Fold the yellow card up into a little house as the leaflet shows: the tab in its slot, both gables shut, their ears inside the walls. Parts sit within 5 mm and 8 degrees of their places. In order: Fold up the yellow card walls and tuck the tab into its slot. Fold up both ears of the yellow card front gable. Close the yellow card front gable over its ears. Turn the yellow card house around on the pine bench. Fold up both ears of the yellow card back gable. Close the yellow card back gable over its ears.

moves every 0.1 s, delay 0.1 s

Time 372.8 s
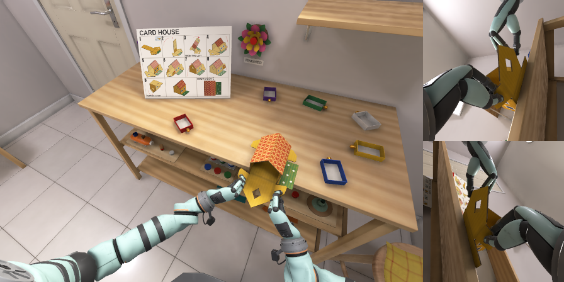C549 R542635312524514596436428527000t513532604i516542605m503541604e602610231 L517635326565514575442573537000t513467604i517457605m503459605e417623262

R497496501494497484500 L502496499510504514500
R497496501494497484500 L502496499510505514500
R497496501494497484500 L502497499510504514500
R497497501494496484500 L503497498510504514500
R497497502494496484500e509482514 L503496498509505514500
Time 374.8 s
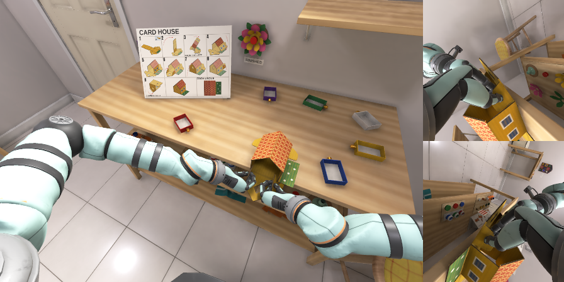C549 R538631318522554581403512519000t512532604i516542605m503543605e613571258 L522631327558553562433487573000t513466604i516456606m504458605e416571316

R503493504488500507500 L504493504486500506500
R503493504489500508500e501478505 L504493504486500506500
R503494505489500509500 L505493505486499506500
R504494505488501509500 L505494505486499506500t500482492i501516493m500506497
R504494505487501508500 L505494505485500506500
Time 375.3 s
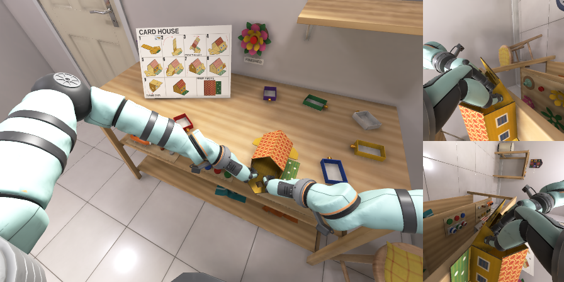C549 R539628320513573567402501518000t512532604i516542605m503543605e614559260 L523628329550573547433498574000t513466604i516456606m504458605e428551322

R503494505488500509500 L505494505485499506500
R503495505489501508500 L504494505487499506500
R502497502494501505500
R500498500
R499499499500499500500 L501498499499500500500
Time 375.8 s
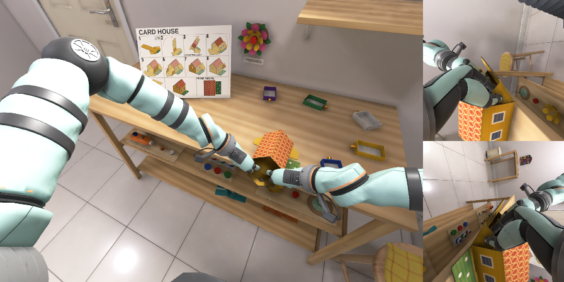C549 R541627322505585553402492521000t512532604i516542605m503543605e613550262 L524627331543584532432507573000t513466604i515456606m503458605e442537323

hold
hold
L500499498
Rt502514495i500489496m501498499 Lt499487495i501513495m500504498
R499498499t500504499i500497499m500499500 Lt500496499i501503499m500501500
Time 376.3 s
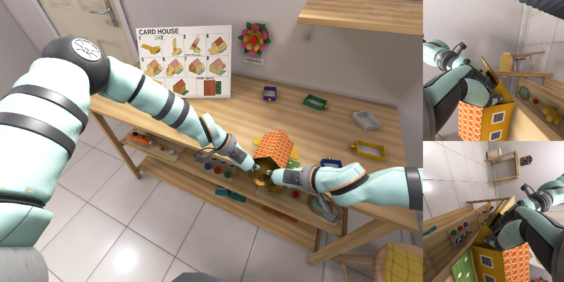C549 R541627322505585553402493520000t512532604i516542605m503543605e613550263 L524627331543585532432507573000t513467604i516456606m503458605e443537323

Rt500499500i501500500m500501500 Lt500501500i500499500m500499500
Rt500499500i501501500m499502500 Lt500501500i499499500m500498500
Rt501499500i500502500m500503500 Lt500501500i499498500m500498500
Rt501499499i499504500m500503500 Lt500502500i499498500m500497500
Rt501497499i500510500m500507500 Lt500506500i499492500m500492500
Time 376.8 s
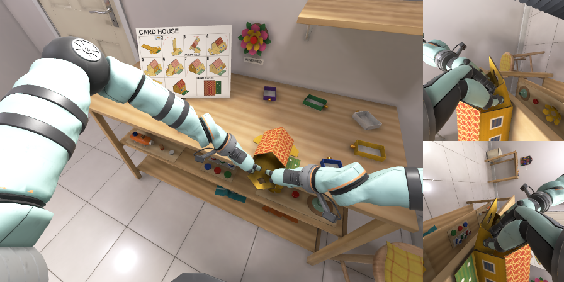C549 R541627322504585553402493520004t511527605i516542605m503545605e613550263 L524627331543585532432508573002t513470605i515454606m503456606e443537323

Rt501497499i501513499 Lt500506499i501494499
Rt501497500i502511500 Lt500506499i502496499m500494500
Ri502504500
R500499499 Lt500501500
R501499499t500502501m501501501 L499499500t500497501
